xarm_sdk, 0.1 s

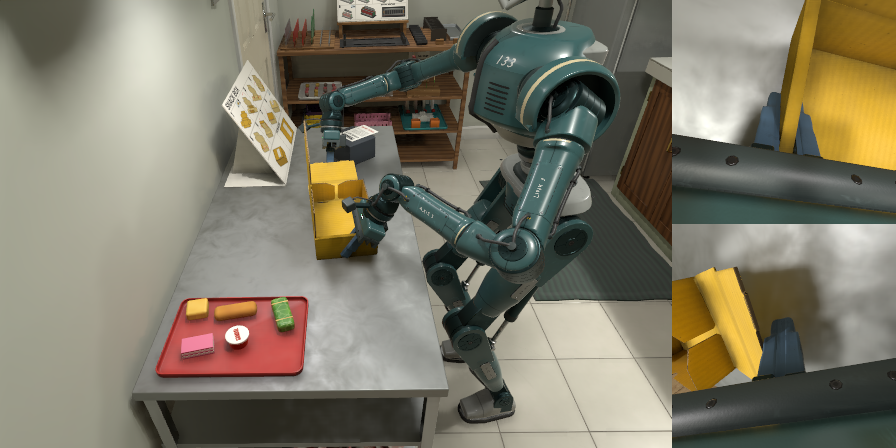R 502 -191 839, 11 50 -86, 2 -87 -50, 0. L 489 168 822, 55 -6 -83, 2 -100 8, 9. Base. Camera 561 1042 1533, -5 -81 -58, -100 8 -4
right.set_servo_cartesian([502.0, -190.5, 839.4, -149.9, -5.8, -2.4])
right.set_gripper_position(0)
left.set_servo_cartesian([488.6, 167.6, 822.2, 174.2, -33.4, 4.5])
left.set_gripper_position(69)
base.move(0.0, 0.0, 0.0)

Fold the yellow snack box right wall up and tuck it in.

right.set_servo_cartesian([501.3, -174.6, 864.2, -148.3, -8.3, -4.1])
right.set_gripper_position(116)
left.set_servo_cartesian([489.0, 166.4, 821.2, 176.6, -34.0, 3.2])
left.set_gripper_position(0)
base.move(0.1, 0.0, 0.0)
